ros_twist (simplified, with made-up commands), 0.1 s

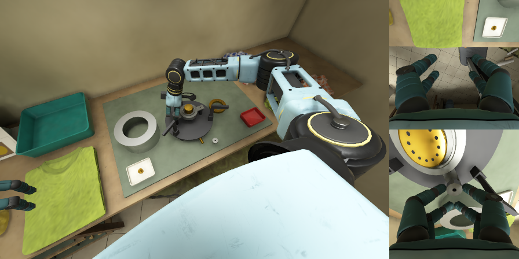R 507 -176 131, 5 22 -97, -87 49 6, 27, tips 19 -21 130, 19 22 131, -19 8 127, -19 -8 126. L 346 294 313, 0 -3 -100, -11 -99 3, 62, tips 19 39 131, 19 -39 131, -19 -39 131, -19 39 131. Base. Head -34 59. Camera 110 -37 665, 43 -29 -86, -56 -83 0

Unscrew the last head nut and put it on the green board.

right_twist: {linear: {x: 0.010, y: -0.036, z: 0.001}, angular: {x: -0.17, y: 0.02, z: -2.12}}
right_gripper: {position: 0.030}
right_thumb: {thumb_x: 0.000, thumb_y: 0.000, thumb_z: 0.000}
right_index: {index_x: 0.000, index_y: 0.000, index_z: 0.000}
right_middle: {middle_x: 0.000, middle_y: 0.000, middle_z: 0.000}
right_ring: {ring_x: 0.000, ring_y: 0.000, ring_z: 0.000}
left_twist: {linear: {x: 0.000, y: 0.000, z: 0.000}, angular: {x: 0.00, y: 0.00, z: 0.00}}
left_gripper: {position: 0.062}
left_thumb: {thumb_x: 0.000, thumb_y: 0.000, thumb_z: 0.000}
left_index: {index_x: 0.000, index_y: 0.000, index_z: 0.000}
left_middle: {middle_x: 0.000, middle_y: 0.000, middle_z: 0.000}
left_ring: {ring_x: 0.000, ring_y: 0.000, ring_z: 0.000}
cmd_vel: {linear: {x: 0.000, y: 0.000}, angular: {z: 0.00}}
head: {pan: 0.00, tilt: 0.00}
